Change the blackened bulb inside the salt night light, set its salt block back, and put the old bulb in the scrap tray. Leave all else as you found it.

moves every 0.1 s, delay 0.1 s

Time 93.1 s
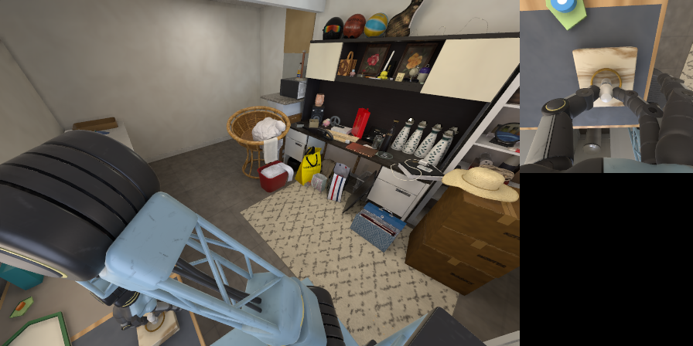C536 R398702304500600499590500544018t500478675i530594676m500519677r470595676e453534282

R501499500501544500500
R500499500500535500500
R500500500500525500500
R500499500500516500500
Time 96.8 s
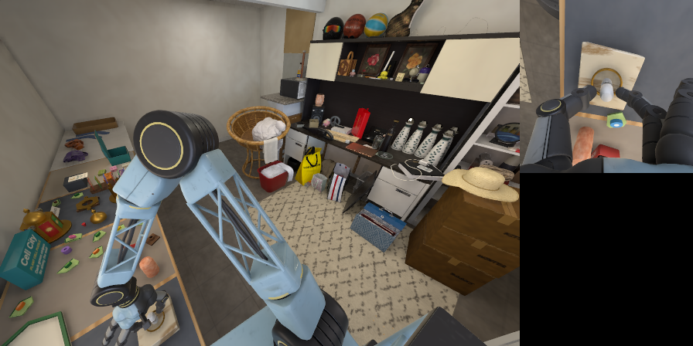C536 R398702304500600500439500420033t500471676i530622659m500527678r470625657e462539328

R500500500500452500500e505513528
R500500500500453500500
R500500501499454500500
R500500499499454500500
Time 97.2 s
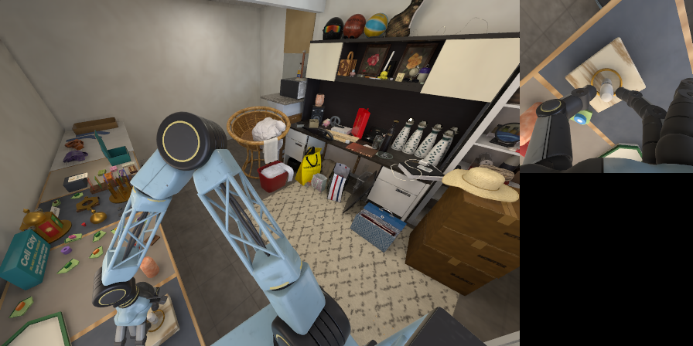C536 R398702304500600500509500400033t500471676i530622659m500527678r470625657e464545339

R500500500500454500500
R500500501500455500500
R500500500500459500500
R500500500499465501500
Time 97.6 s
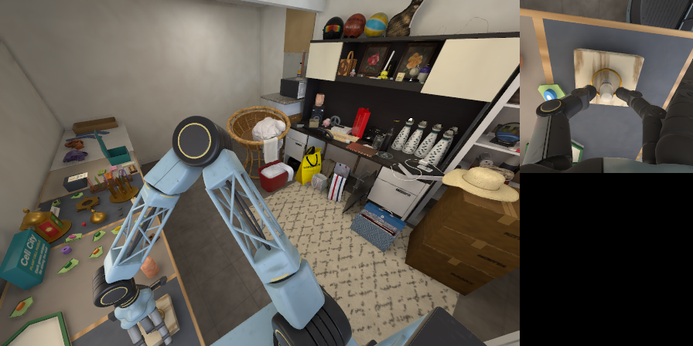C536 R398702304500600500571500430033t500471676i530622659m500527678r470625657e466551350

R501500500499474500500
R501500500500483500500e501508510
hold
R500500500500498500500
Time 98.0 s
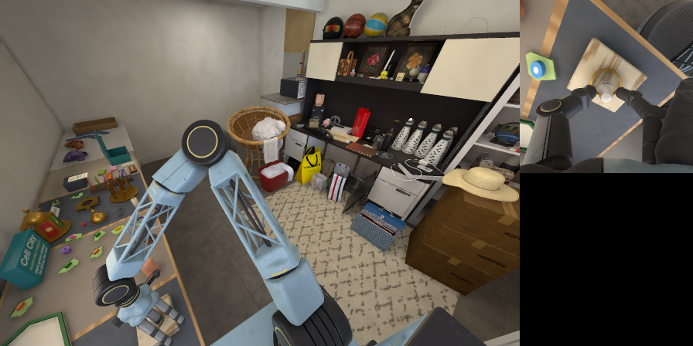C536 R398702304500600500593500464033t500471676i530622659m500527678r470625657e467556356

R500500499500500500500
hold
R500500500
Rt500502500i500502498m500499500
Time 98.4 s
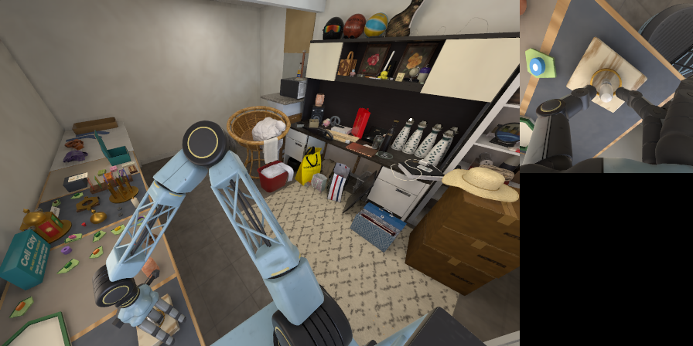C536 R398702304500600500594500466033t500471676i530622659m500527678r470625657e467556356

Rt500505500m500495500
Rt500509500m500492500
Rt500511500i500503497m500490500
Rt500502500m500499500
Rt500507497i500502498m500488495r500497503
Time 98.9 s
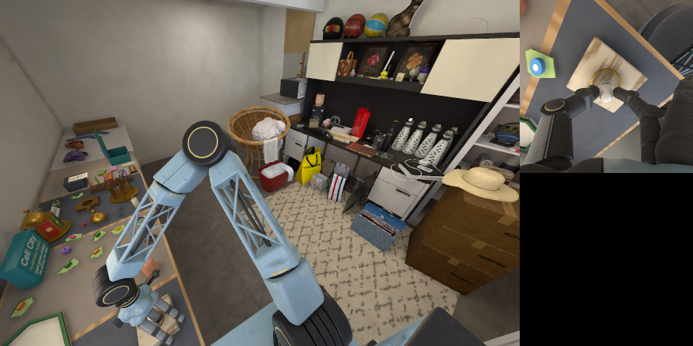C536 R398702304500600500594500466020t500477676i530621660m500521678r470625657e467556356

Rt500516493i500498501m500474488r500493506
Rt500524489i500495504m500464482r500493506
R500499500500504500500i500494505r500492506
R500499500500515500500t500524489i500495504m500464482r500492506
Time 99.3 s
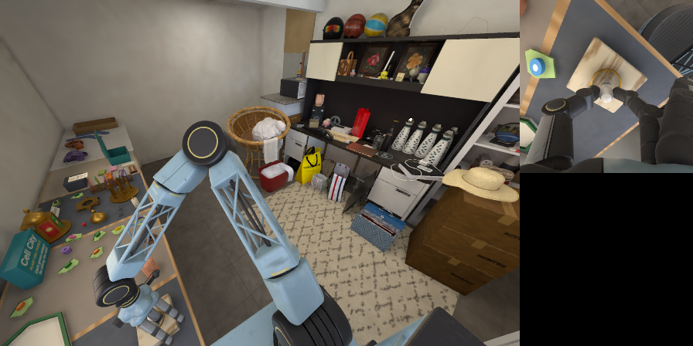C536 R398702304500600500594500466017t500478675i530615665m500519677r470619662e467556356

R500499500500527500500i500496503r500492506
R500499500500537500500r500492505
R500499500500543500500i500497502r500492505
R500499500501545500500r500492505e496485478
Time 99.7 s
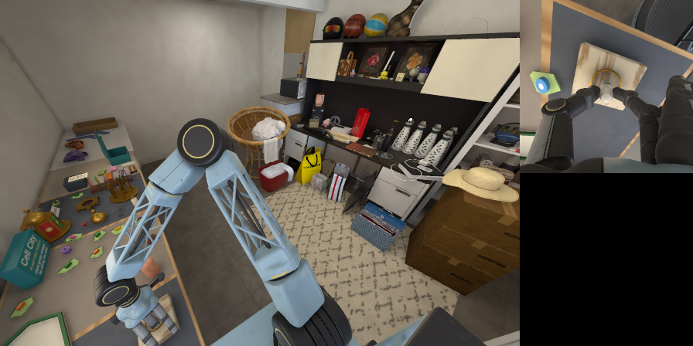C536 R398702304500600500575500434017t500479675i530610669m500519677r470610669e466552351

R500499500501546500500r500492505
R500499500500546500500
R500499500500547500500
R500499500501548500500
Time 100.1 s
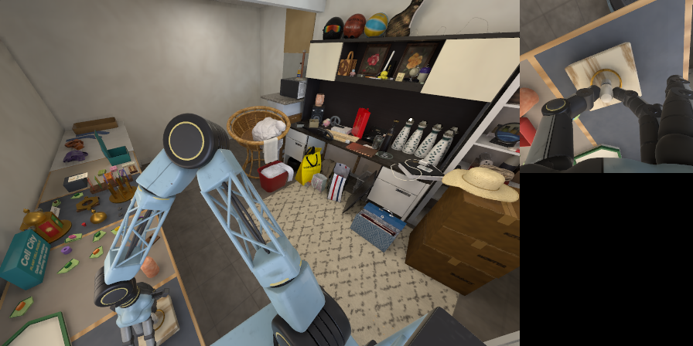C536 R398702304500600500515500401017t500479675i530608670m500519677r470600674e464546341

R500499500501549500500
R500499501500550500500
R500499501500550500500
R500499501501550499500
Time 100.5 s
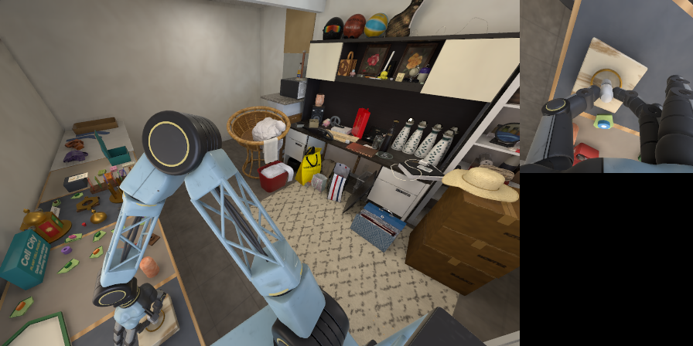C536 R398702303500600499444499417017t500479675i530608670m500519677r470599675e462540329

R500499501501551499500
R500499501501552499500e496493476
R500499501501552500500
R501499502500552500500
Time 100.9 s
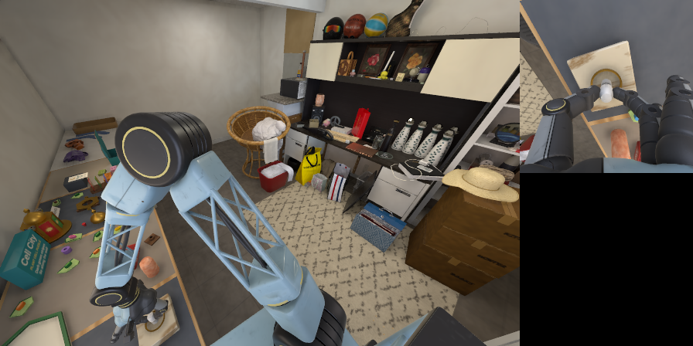C536 R398702303500600500402500480017t500479675i530608670m500519677r470599675e460537318

R501499501500553500500
R501499502500554499500
R501499501501555499500
R501499501501555499500
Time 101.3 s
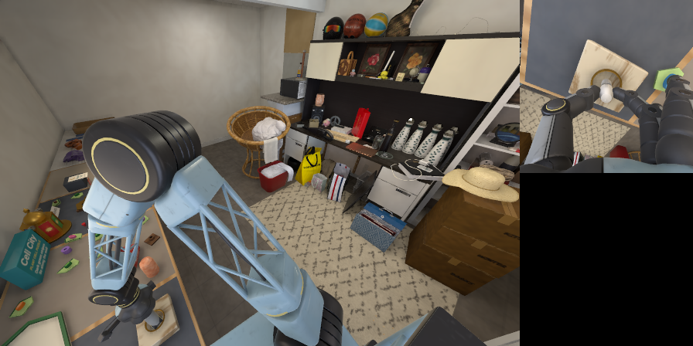C536 R398702303499600499418500557017t500479675i530608670m500519677r470599675e458534307

R502499501500555499500
R502499501500555500500
R502499501500555500500
R502499500500555499500
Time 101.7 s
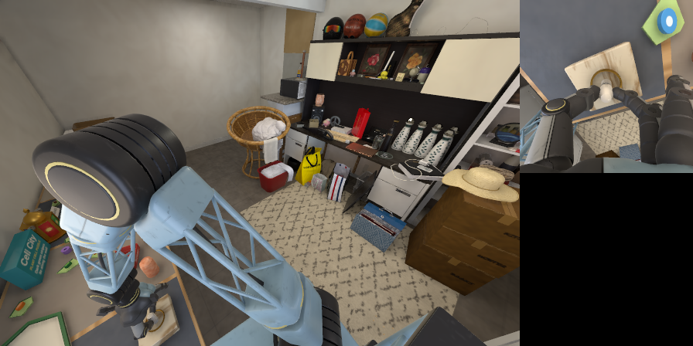C536 R398703303499600500488500599017t500478675i530608670m500519677r470599675e456533296

R502499500500555499500
R502499500501553499500e496501478
R501499500500548500500
R501499500500541500500
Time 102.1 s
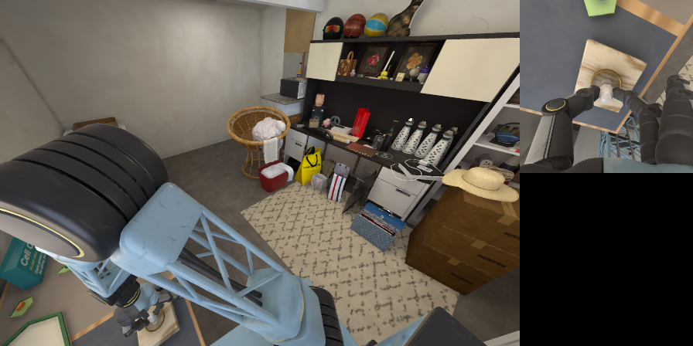C536 R398703304500600500565500576017t500478675i530608670m500519677r470599675e453534286

R501499500500533500500
R501499500500527500500
R501499500500522500500
R501499499500518500500
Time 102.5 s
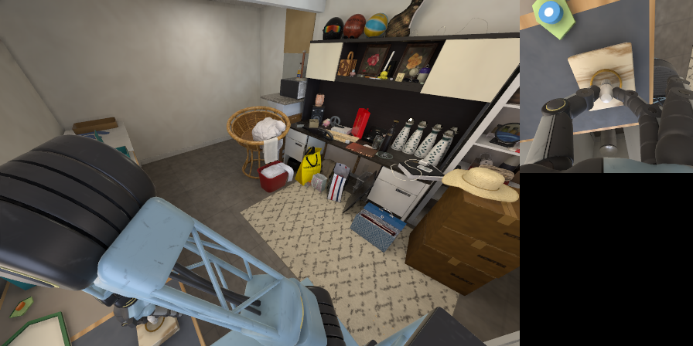C536 R398703304500600500595500532017t500478675i530608670m500519677r470599675e452534279

R501499500500516500500
R500499500500512500500
R500499500500506500500
hold
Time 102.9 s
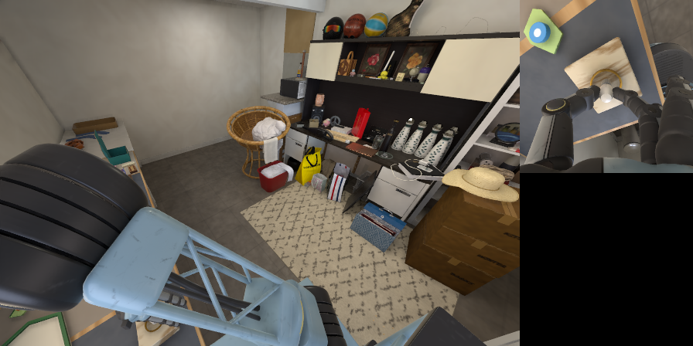C536 R398703304500600500600500509017t500479675i530608670m500519677r470599675e451535276

R500499500500501500500
hold
hold
R500499500500500500500t500515495i500499500m500478491
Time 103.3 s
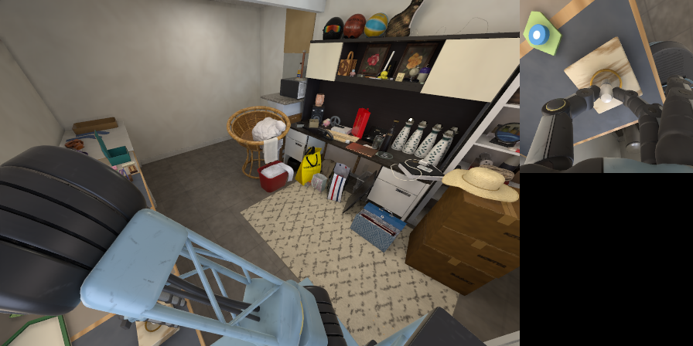C536 R398703304500600500600500508017t500479675i530608670m500519677r470599675e451535275

R500499500500499500500t500503499i500499500m500496499
R501499500500499500500t500499500i500501500m500501500
R501500500500499500500
R500500500500498500500t500499500
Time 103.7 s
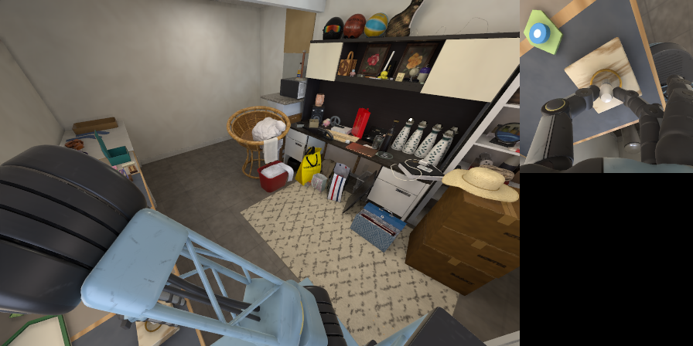C536 R398703304500600500599500510021t500477676i530608670m500521678r470599675e451535275

R500498500500498500500m500500499
R501490500500496500500t500496500m500503500
R500480500500493501500t500491500i500507495m500509500r500512493
R498471504500489501500t500488500i500511492m500512501r500515491
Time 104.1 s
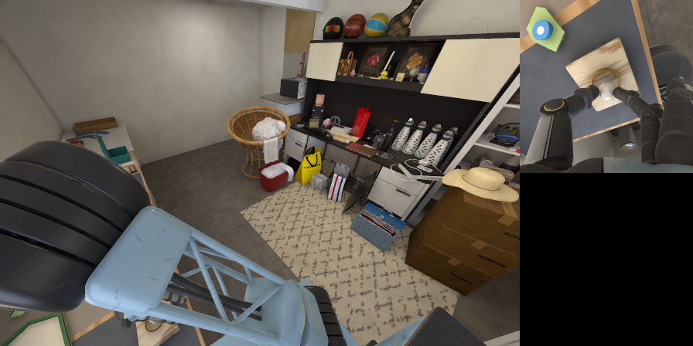C536 R398700304500600500599500516025t500474676i530608670m500523677r470600675e453534275

R494468511500487500500t500488500i500510492m500512500r500514491
R484477526500484499500t500488500i500508493m500511500r500509493
R474489541500482499500t500488500i500505496m500511500r500506495
R469497551499480500500t500490500i500505496m500510500r500505496
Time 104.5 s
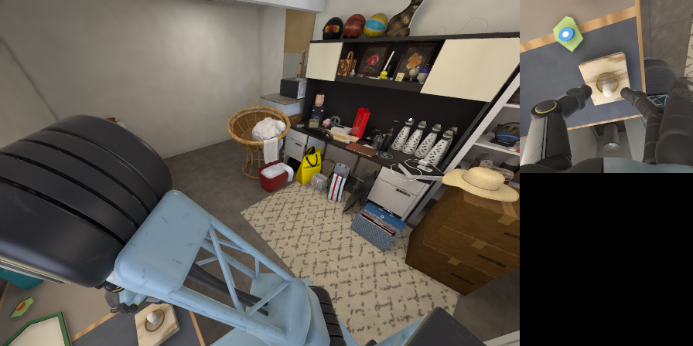C536 R393689312500600501593500537054t500460676i530617664m500537678r470615665e459529279

R469499552499480500500i500505496r500507495
R470499550500481501500i500505496r500505496
R471499547500482501500i500504496r500505496
R475499542500483501500i500503497r500505496
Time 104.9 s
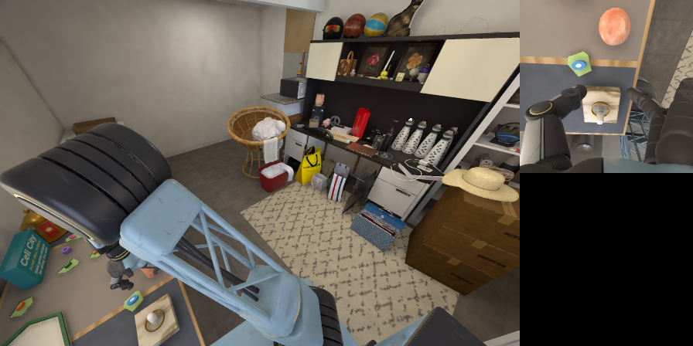C536 R380688333500600500578500563069t500453676i530622659m500545678r470620662e451536293

R478499537500486501500i500503497r500505496
R482500530500489501500i500504496
R485500524501491500500
R489499518501493501500
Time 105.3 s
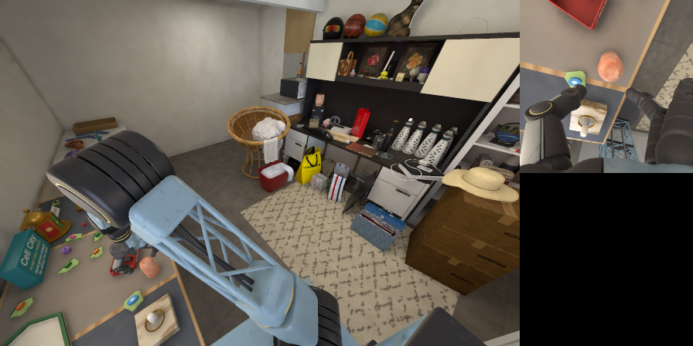C536 R371688349500600499564500577070t500453676i530622660m500545678r470623658e446543304

R493499512500495501500i500503497r500502498
R497499507
R499500502
Ri500503497r500503497
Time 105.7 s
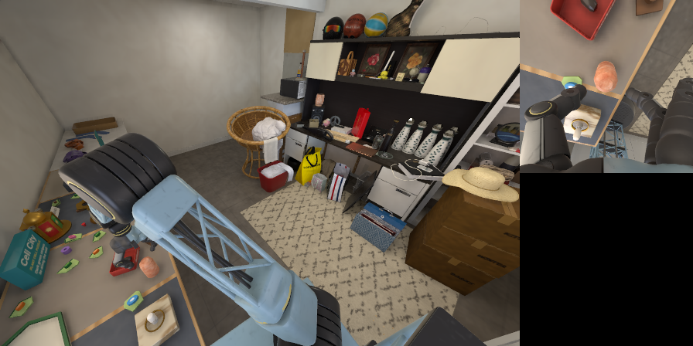C536 R368688353500600500559500581070t500453676i530621660m500545678r470623659e445545307

hold
R501501500
R500508500i500503497
R500516500
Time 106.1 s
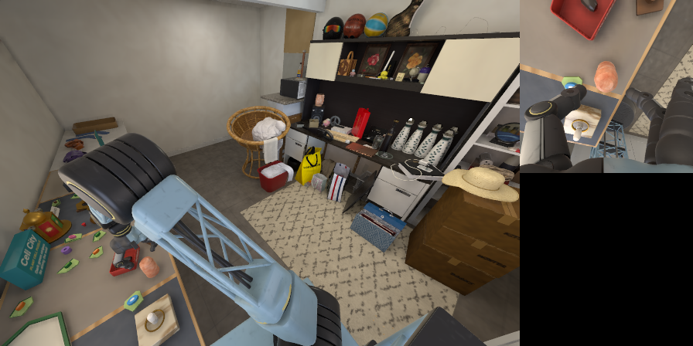C536 R368688353500600500559500581070t500453676i530620661m500545678r470623659e444545307

R500523500i500503497
R500526500i500503497
R500524500i500506494
R500521500
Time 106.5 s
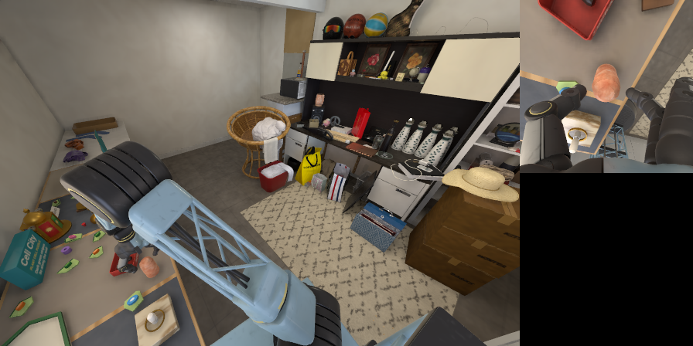C536 R368698353500600500559500581070t500453676i530617663m500545678r470623659e440550309

R500515500
R500511500
R500505500
hold
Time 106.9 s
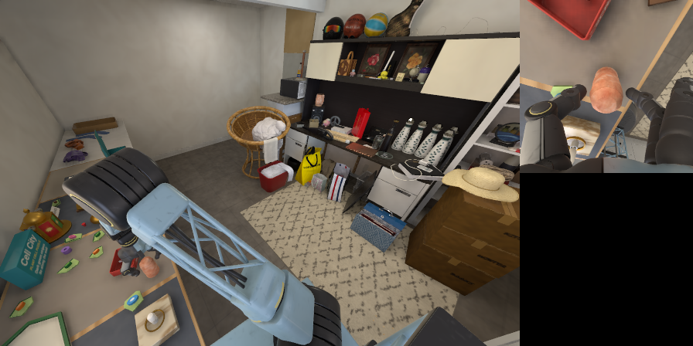C536 R368705353500600500559500581070t500453676i530619662m500545678r470623659e437554311

hold
hold
Rt500502500m500498500r500502498
Rt500505500m500495500
Rt500509500m500492500
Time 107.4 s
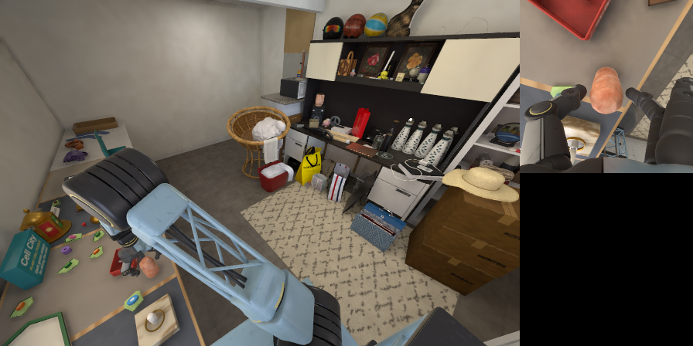C536 R368705353500600500559500581068t500453676i530619662m500545678r470622659e437554311

Rt500511500m500490500
Rt500512500m500489500
Rt500502500m500497500
Rt500510497i500503497m500483496r500501499
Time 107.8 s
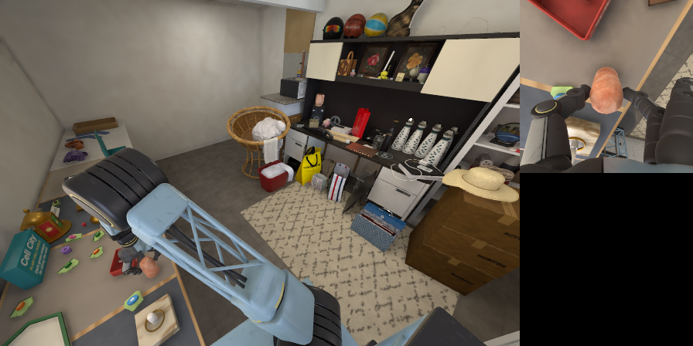C536 R368704353500600500559500581052t500462676i530619662m500537678r470622660e437554311

Rt500520494i500499500m500469490r500497502
R500499500t500525491i500496503m500461485r500493505
R500491500t500525492i500496503r500493505
R500480500t500527492i500497502m500460485r500496503
R501469500t500526492i500498501r500499501
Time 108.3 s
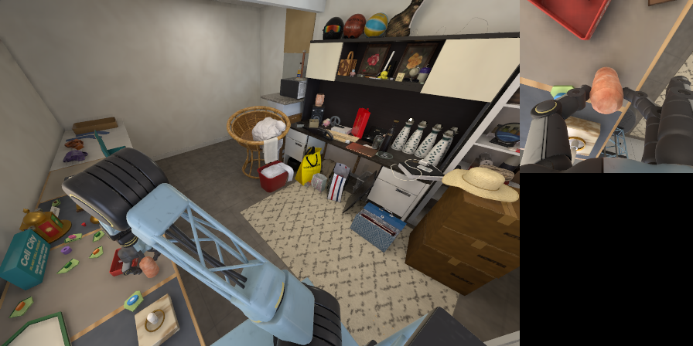C536 R368704353500600500559500581049t500463675i530611668m500536678r470610669e438553310

R502462497
R507458488
R514459477
R522467466i500504497r500499500
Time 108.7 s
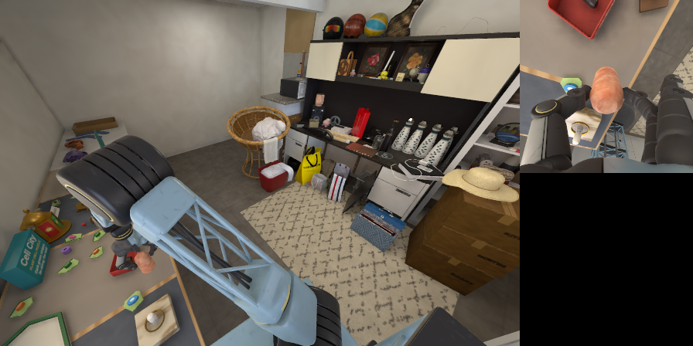C536 R369689351500600500559500581049t500463675i530604673m500536678r470609670e445544306

R527477457
R529485453
R530488452r500495503
R529491454r500493504
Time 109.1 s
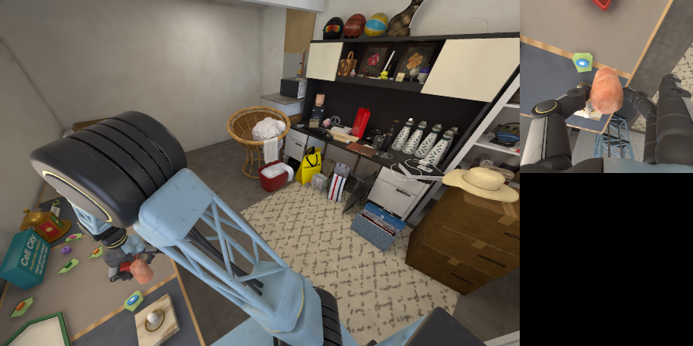C536 R380678334499600500559500581049t500463675i530602674m500536678r470607670e457532295

R527494457
R523497462
R520498468r500497501
R517498473
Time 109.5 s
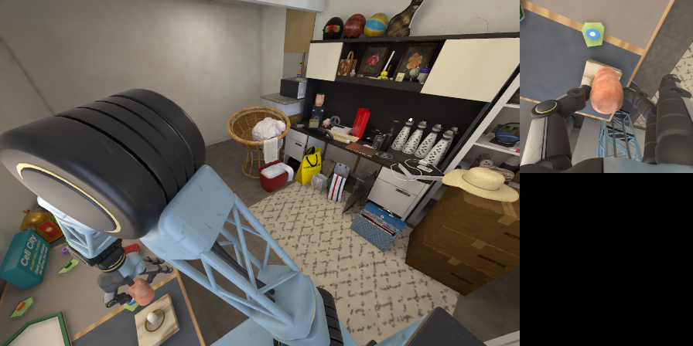C536 R391676315499600500559500581049t500463675i530602674m500536678r470601674e467525286

R514499478r500497501
R510500484r500496501
R507500489
hold
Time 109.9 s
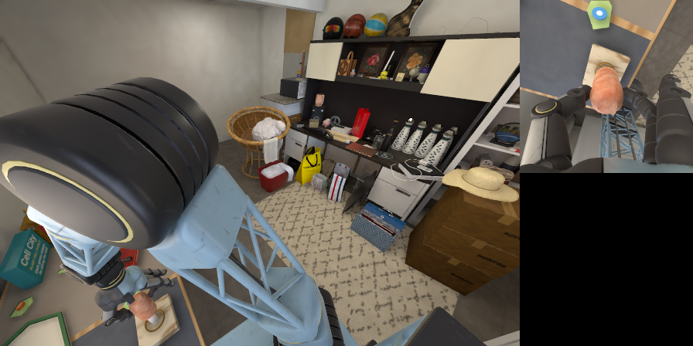C536 R397676305500600500559500581049t500463675i530602674m500536678r470596675e472522283

R502498498
hold
hold
R500508501
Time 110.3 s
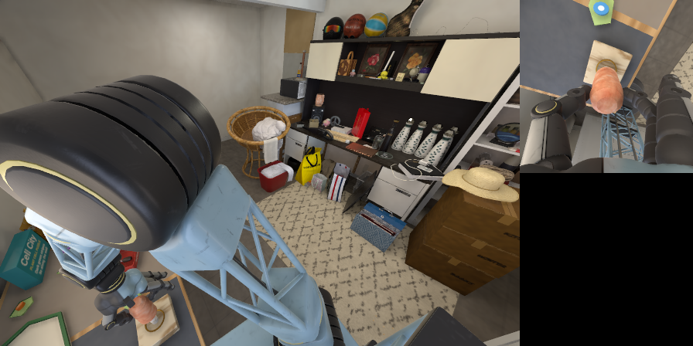C536 R398676303500600500559500581049t500463675i530602674m500536678r470594676e473522282

R500518501
R500526500
R500528500
R501526500
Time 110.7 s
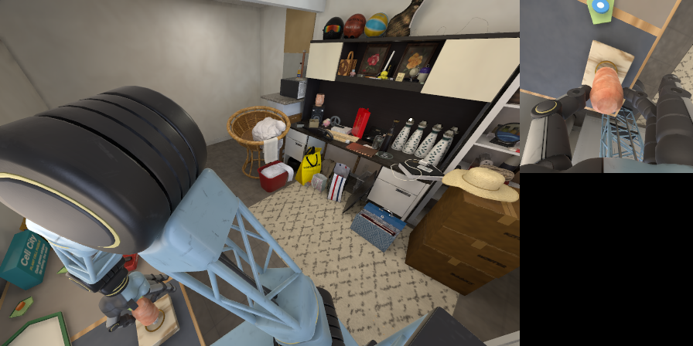C536 R398684303500600500559500581049t500463675i530602674m500536678r470594676e468524283

R500522500
R500515500
R500509500
R501504500
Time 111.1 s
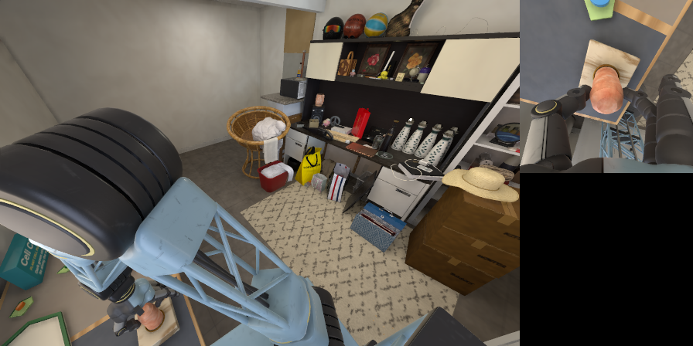C536 R398694303500600500559500581049t500463675i530602674m500536678r470594676e460529284

hold
hold
R501500501
R500499500
hold
